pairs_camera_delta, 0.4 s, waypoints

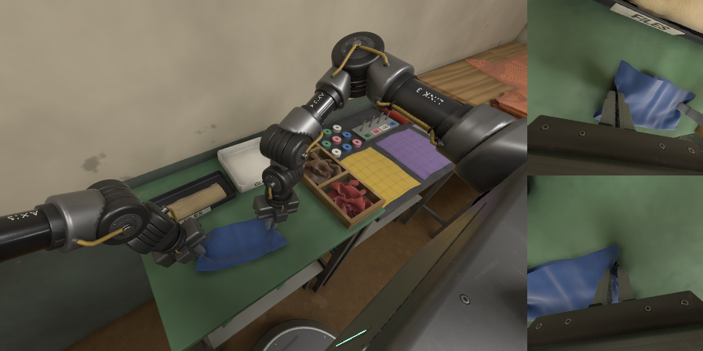R 22 141 688, -11 68 72, 94 -16 29, 10. L -167 197 613, 23 49 84, 80 -58 12, 3. Base. Camera 615, 5 -67 -74

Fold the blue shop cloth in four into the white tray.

R: position x=-4 y=+3 z=+0 rotation rx=-0.3 ry=+0.2 rz=-0.2 grip=-6 | L: position x=+0 y=+0 z=+1 grip=+3
